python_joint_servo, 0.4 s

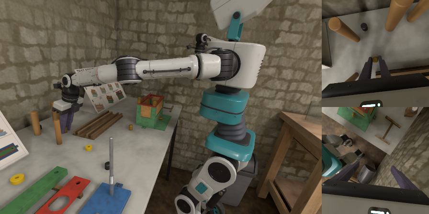R joints 130 66 -106 129 -65 97 19, 320 -265 272, 0 0 -100, 68 -73 0, 122. L joints 80 41 -100 37 -86 58 18, 646 492 19, 26 9 -96, 34 -94 0, 24. Torso joints 375. Base. Camera -89 823 430, 49 -80 -34, -83 -55 10
right.servo_j([2.274, 1.159, -1.854, 2.245, -1.132, 1.685, 0.324])
right.gripper.move(0.122)
left.servo_j([1.389, 0.708, -1.754, 0.647, -1.501, 1.015, 0.310])
left.gripper.move(0.024)
torso.move(0.375)
base.move(0.000, 0.000, 0.000)

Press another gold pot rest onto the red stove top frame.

right.servo_j([2.275, 1.161, -1.854, 2.247, -1.131, 1.686, 0.325])
left.servo_j([1.416, 0.727, -1.758, 0.684, -1.511, 1.035, 0.329])
left.gripper.move(0.000)
